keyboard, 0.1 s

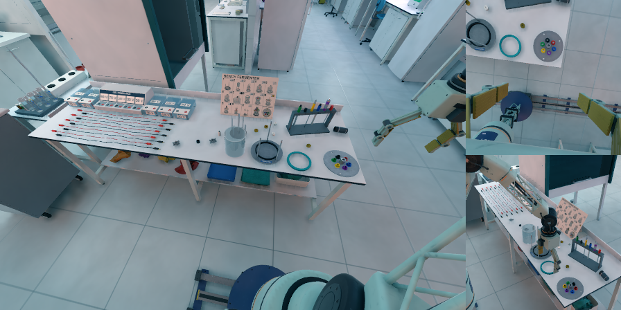R 641 483 434, 0 100 0, 98 0 -18, 176. Base. Camera 865, 0 78 63, 100 0 0

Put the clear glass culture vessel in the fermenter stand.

> a6 f1 w3 e1
